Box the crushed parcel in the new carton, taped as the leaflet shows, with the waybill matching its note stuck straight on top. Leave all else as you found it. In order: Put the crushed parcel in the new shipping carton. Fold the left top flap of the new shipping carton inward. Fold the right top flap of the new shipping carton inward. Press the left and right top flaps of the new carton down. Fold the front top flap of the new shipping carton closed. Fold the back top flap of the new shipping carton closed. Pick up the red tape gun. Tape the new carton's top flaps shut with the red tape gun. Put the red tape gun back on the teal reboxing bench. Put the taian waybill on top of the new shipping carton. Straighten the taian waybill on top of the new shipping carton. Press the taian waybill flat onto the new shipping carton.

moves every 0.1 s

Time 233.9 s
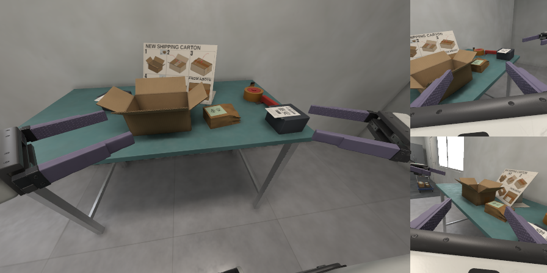C541 R571545319412507547547505588128e618590232 L456540307566512574575494434128e407600224

hold
R500498500 L500498500
R500492500e500492500 L500491500e500492500
R500483500e500483500 L500484500e501483499
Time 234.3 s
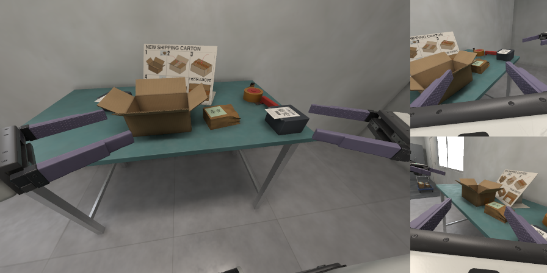C541 R571545319412507547547505588128e618591232 L456540307566512574575494434128e407601225

R500477500e501478500 L500477500e499478501
R500475500e502477502 L500475500e497476504
R500476500e501478501 L500477500e498477503
R500478500e500479500 L500479500e500479501
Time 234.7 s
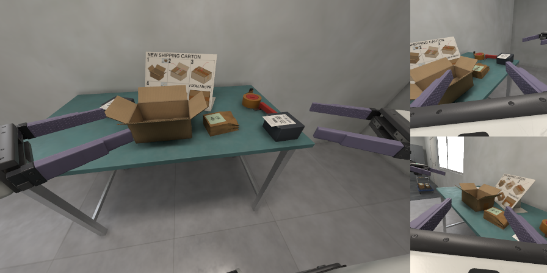C541 R571543319412507547547504588128e619591233 L456539307566512574575494434128e406600226

R500480500e499480500 L500479500e500480500
R500481500e499480500 L500480500e500480499
R500481500e499480499 L500480500e500480499
R500484500e498481498 L500483500e503482496
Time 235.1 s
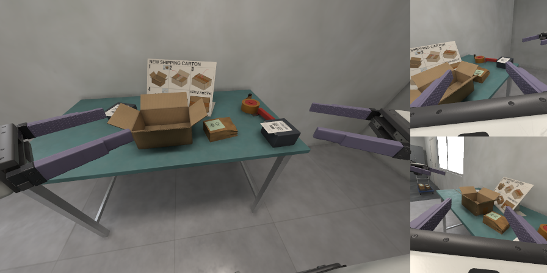C541 R571544319412507547547504588128e619591233 L456539307566512574575494434128e406600226

R500490500e497487497 L500491500e505488494
hold
R500500500 L500500500
hold
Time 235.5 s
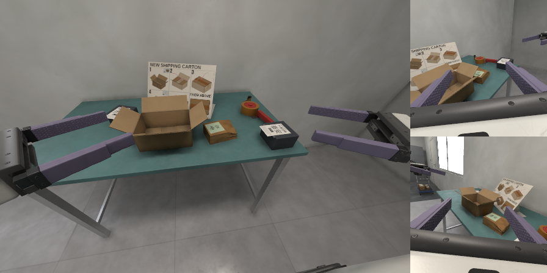C541 R571545319412507547547505588128e618590232 L456540307566512574575494434128e408600224

hold
hold
B503500501
B513500504
B527500507
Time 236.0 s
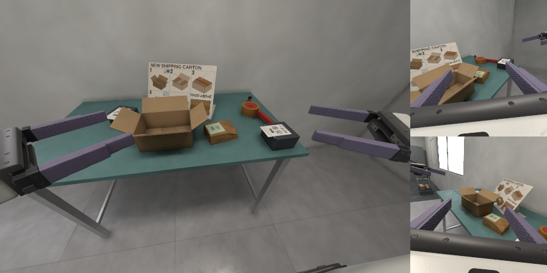C540 R571545319412507547547504588128e618591233 L456540307566512575575495434128e407600225

B540500510
B550501513
B557501516
B560501517
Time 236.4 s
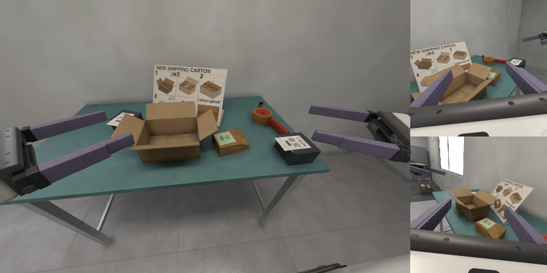C541 R571545319412507547547504588128e618590232 L456540307566512575575494435128e407600225

B559501516
B554501514
B546500512
B535500510
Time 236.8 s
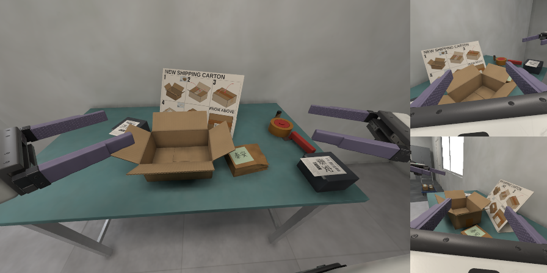C541 R571545319412507546547505588128e618590232 L456540307566512574575494434128e408600224

B522500506
hold
hold
hold
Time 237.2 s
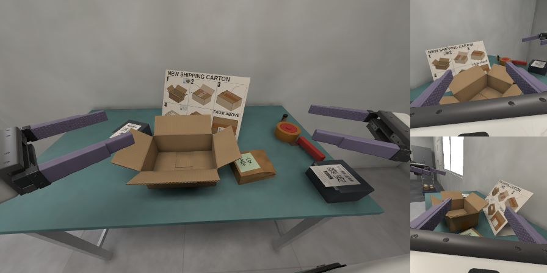C541 R571545319412507546547504588128e618590232 L456540307566512574575494434128e407600224

hold
hold
hold
hold
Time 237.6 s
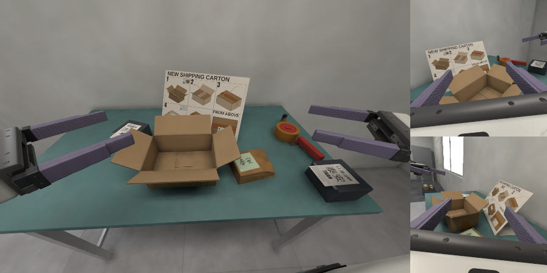C541 R571545319412507547547504588128e618590232 L456540307566512574575494434128e407600224

R498503505500499498500 L498502501499501502500
R495506512500497495500 L496504503498503504500
R490512522499495491500 L494508507497506507500
R486517530498493488500 L491512509496508510500
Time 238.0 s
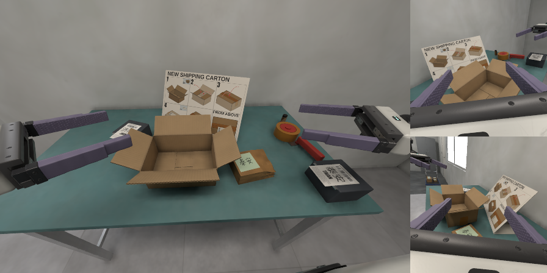C541 R567549326410516541542501591128e622586238 L454543309569520569571498430128e404597227

R483520534498492486500 L488514510495509512500
R483521535499492484500 L486515511494510513500
R484521532499492484500 L486515511494510513500
R486521528499492485500 L487514510495510513500
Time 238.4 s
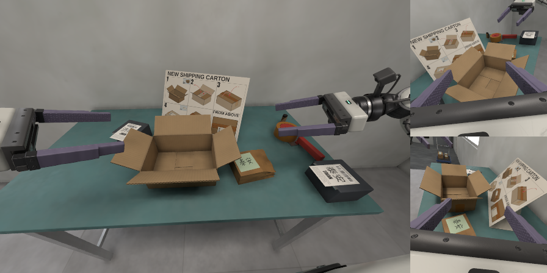C541 R560558340412538528528495596128e631570253 L448549314573539556559504420128e395587233

R489520522499493485500 L487513509495509513500
R491519518499493486500e498475530 L487513509495509512500
R492519514499493486500e488493532 L487513509495509512500
R492520510499492485500 L486514510494510513500e492474518
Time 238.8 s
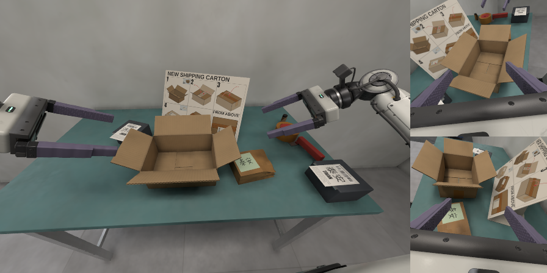C541 R556567347419557517515492599128e630559267 L443555318571557541545508411128e390577241

R492521504499491484500 L485515511494510514500e487467514
R494522499499491483500 L484515511495510514500e487464512
R496522494499491483500 L483514511495510514500e490464512
R497521488499491484500 L484514511494510514500e495465515
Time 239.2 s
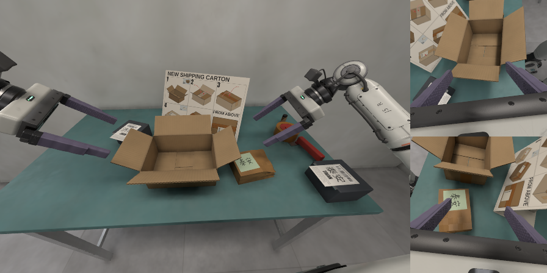C541 R554577346435576505498492600128e623558279 L436562323563574524528507404128e386562248

R499521483498491484500 L483515511494510514500e499467516
R500520479498491483500 L483514511495510514500e503469517
R500519477499491484500 L484513511495510513500e506470517
R501518476499492486500 L485513510495509512500e508472517
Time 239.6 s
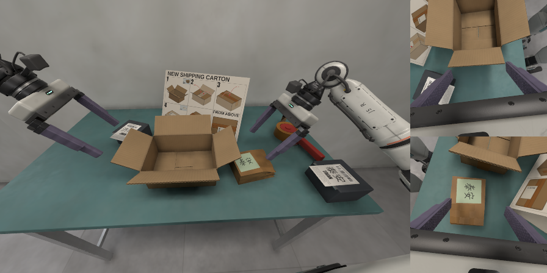C541 R554586336455589496483496599128e620558282 L428568327549587508512502401128e387547256

R502515479499493488500 L487510508496507511500e509480514
R502510486499495492500e500497502 L491507506498505508500e507486509
R501505492499497495500e501495501 L495504503499503504500e503492505
hold
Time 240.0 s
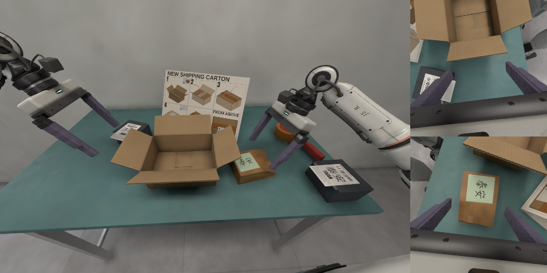C541 R554589331466594492477500597128e620557283 L425571329541591502504500400128e390540260

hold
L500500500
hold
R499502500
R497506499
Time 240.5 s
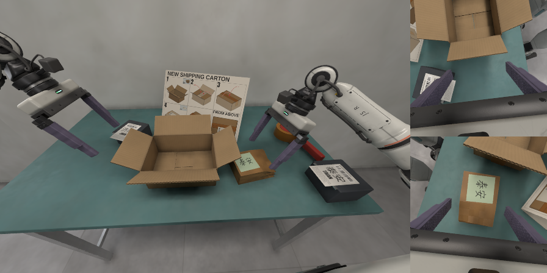C541 R554590331466594492477500597128e620557283 L425571329541591502505500400128e390540260

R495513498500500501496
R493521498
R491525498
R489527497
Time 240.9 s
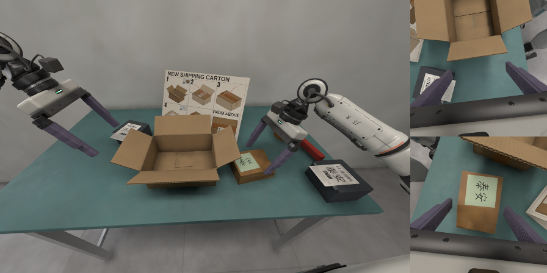C541 R551598330465593492477500597124e620559281 L425571329541591502505500400128e390540260

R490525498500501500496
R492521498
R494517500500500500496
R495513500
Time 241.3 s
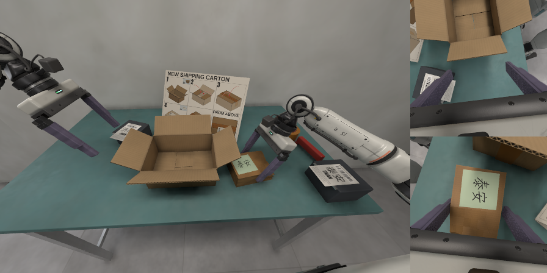C541 R548607329465593491477501597117e619563281 L425571329541591502505500400128e390540260

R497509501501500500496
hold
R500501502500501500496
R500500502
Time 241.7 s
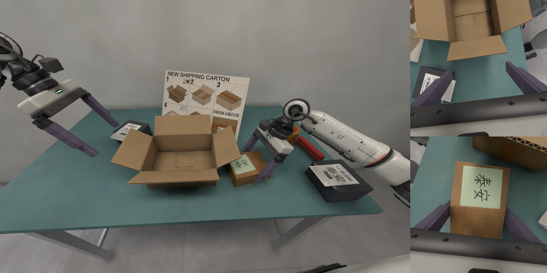C541 R547610329465593491477501597111e619564280 L425571329541591502505500400128e390540260

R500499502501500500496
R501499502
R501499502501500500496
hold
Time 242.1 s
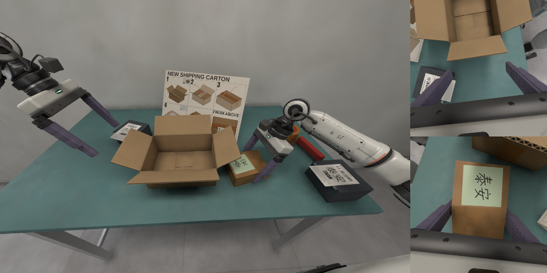C541 R547610329465593492477500597106e619564280 L425571329541591502505500400128e390540260

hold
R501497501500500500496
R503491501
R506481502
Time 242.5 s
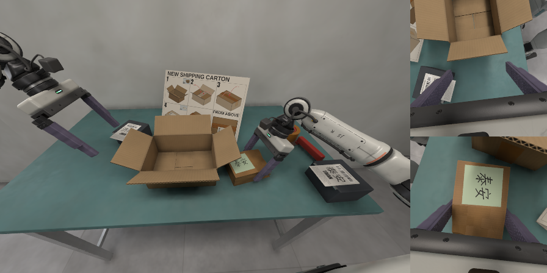C541 R547608329465593491477500597104e619563280 L425571329541591502505500400128e390540260

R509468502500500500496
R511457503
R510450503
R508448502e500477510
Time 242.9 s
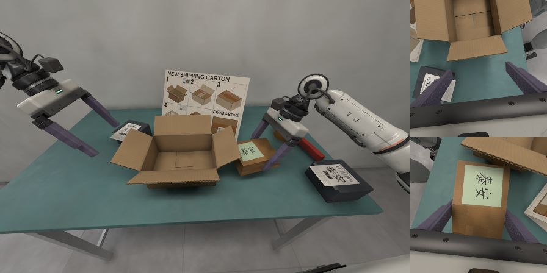C541 R552591330465593491477500597104e620557283 L425571329541591502505500400128e390540260

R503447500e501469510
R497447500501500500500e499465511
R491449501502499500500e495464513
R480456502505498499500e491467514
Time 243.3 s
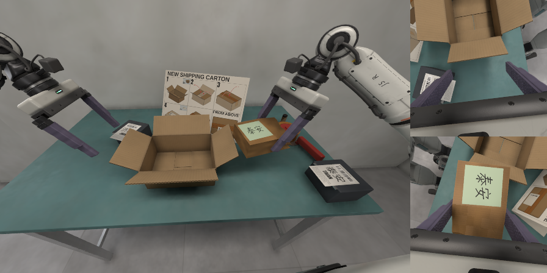C541 R551568331466594492476499597104e618542289 L425570329541591502505500400128e390540260

R465469503508497498500e483472518
R453482503509497497500e476480521 Le499497499
R448494503508497497500e469489524
R448501503506499499500e468496522
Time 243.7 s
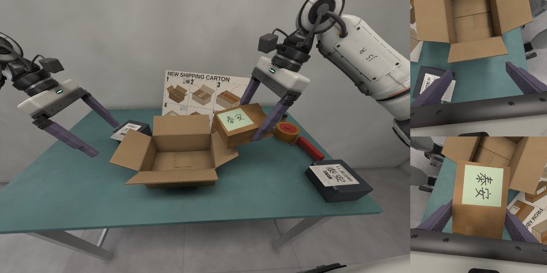C541 R532560332471596502472489595104e608534298 L425571329541591502505500400128e389540260

R448505502503501501500
R448508501500503502500
R447510501498504502500
R447511501497506503500
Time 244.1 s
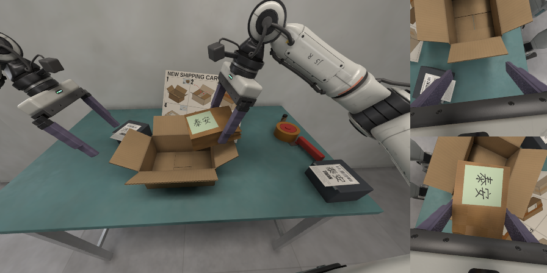C541 R509564332471595504476488596104e592533306 L425571329541591502505500400128e389540260

R448510500496508504500
R450510500494509504500
R453509500493510504500
R462508500494509503500
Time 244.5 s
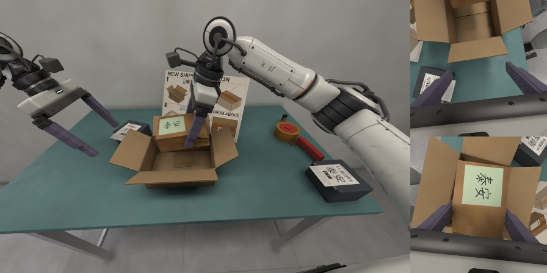C541 R487568332467594500489496599104e575535311 L425571329541591502505500400128e389540260

R475505500496506502500
R486502500498504502500
R495500500
hold
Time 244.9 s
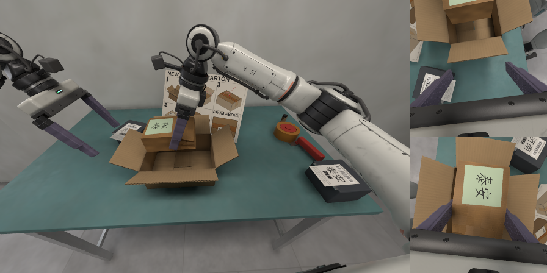C541 R479570332465594499496500600104e569535311 L425571329541591502505500400128e389540260

hold
R500499500
hold
R501504500499500501500 L497501500
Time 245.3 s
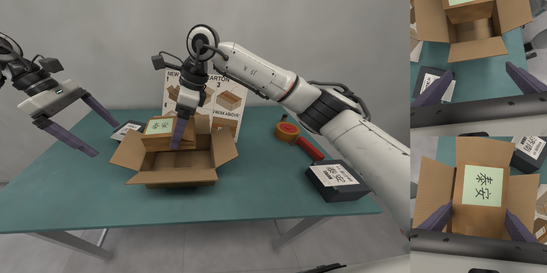C541 R479570332465594499496500600104e569535312 L425571329541591502505500400128e389540260

R503509500499500502500 L495501500500499501500
R505519500500499504500
R506528500500499504500 L499499500500500500500
R505534500499499503500 L500500500
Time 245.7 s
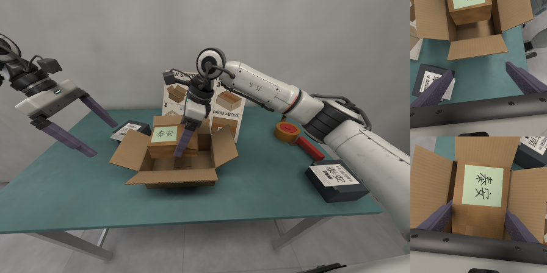C541 R481580332460592498495500600104e574542311 L423571329540591502505500400128e389540260

R503534500
R501535500500500501500
R500534500
R500533500
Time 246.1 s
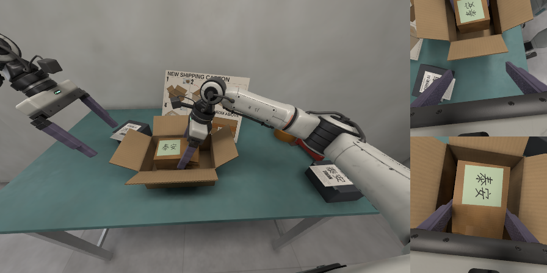C541 R482596332459591497495501600104e578550309 L423571329541591502505500400128e389540260

R500530499
R500523499
R500516500
R500510500
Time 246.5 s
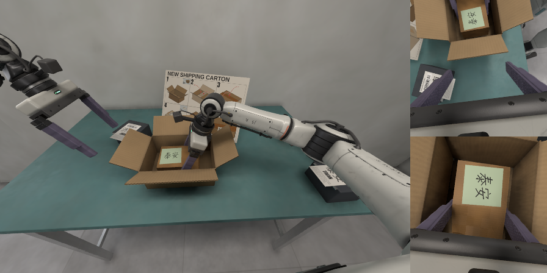C541 R482606332459591497495501600104e579555307 L423571329541591502505500400128e389540260

R500509500500500500515
R500505500
hold
hold
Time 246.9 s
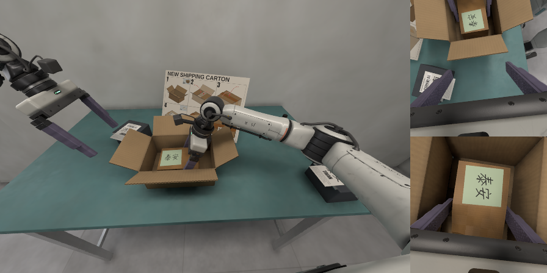C541 R482608332459591497495501600119e579557307 L423571329541591502505500400128e389540260

hold
hold
R501494500
R502486500500500499500
R504472500
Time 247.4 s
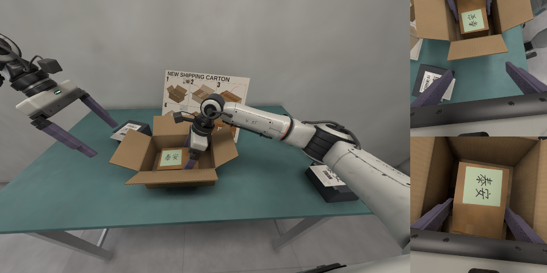C541 R482605332460592497495501600119e579555308 L423571329541591502505500400128e389540260

R506461500501500498509
R514456501
R523456501500500499500
R535463502
